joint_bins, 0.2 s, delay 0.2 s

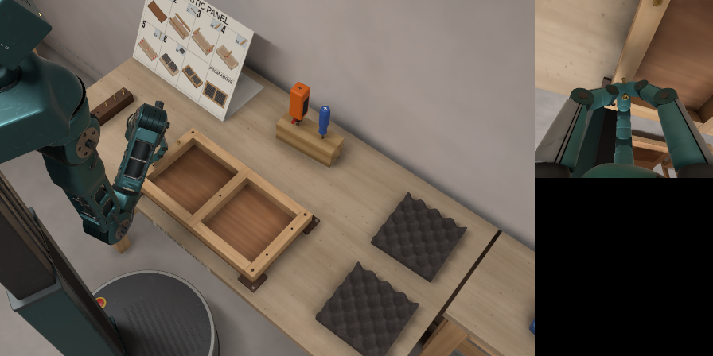R joints -34 -6 135 38 -106 132, 253 193 86, 0 0 -100, 18 -98 0, 0, tips 0 -6 152, 7 4 152, -7 4 152. Torso joints 750. Base. Camera 101 -745 1351, 26 48 -84, 87 -48 0

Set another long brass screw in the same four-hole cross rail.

128 128 128 128 128 128 0 128 128 128 128 128 128 128 128 128 128 128 128 128
